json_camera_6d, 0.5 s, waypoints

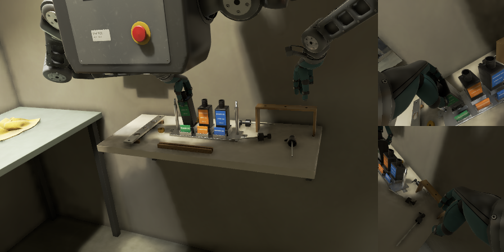R 367 -106 1062, 10 92 37, 6 -38 92, 52, tips 15 13 124, 24 80 125, 7 80 126, -10 40 66. L -15 -104 1314, 23 88 41, -39 47 -79, 40, tips 15 -19 124, 24 -74 125, 6 -74 125, -10 -43 56. Base. Camera 545, -10 -92 -38
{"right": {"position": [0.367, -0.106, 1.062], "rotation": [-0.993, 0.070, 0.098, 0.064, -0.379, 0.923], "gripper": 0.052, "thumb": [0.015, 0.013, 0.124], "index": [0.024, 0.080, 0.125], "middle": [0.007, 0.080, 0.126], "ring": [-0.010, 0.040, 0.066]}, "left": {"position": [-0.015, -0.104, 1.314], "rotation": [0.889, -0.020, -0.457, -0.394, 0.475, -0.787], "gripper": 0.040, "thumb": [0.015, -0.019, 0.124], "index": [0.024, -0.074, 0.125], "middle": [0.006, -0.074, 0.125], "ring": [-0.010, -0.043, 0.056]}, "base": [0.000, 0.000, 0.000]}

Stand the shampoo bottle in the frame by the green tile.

{"right": {"position": [0.367, -0.106, 1.062], "rotation": [-0.993, 0.069, 0.097, 0.064, -0.380, 0.923], "gripper": 0.051, "thumb": [0.015, 0.014, 0.124], "index": [0.024, 0.081, 0.125], "middle": [0.007, 0.080, 0.126], "ring": [-0.010, 0.040, 0.066]}, "left": {"position": [-0.019, -0.097, 1.316], "rotation": [0.888, -0.013, -0.460, -0.402, 0.464, -0.789], "gripper": 0.025, "thumb": [0.018, -0.047, 0.116], "index": [0.022, -0.059, 0.122], "middle": [0.006, -0.059, 0.121], "ring": [-0.010, -0.042, 0.056]}, "base": [0.000, 0.000, 0.000]}
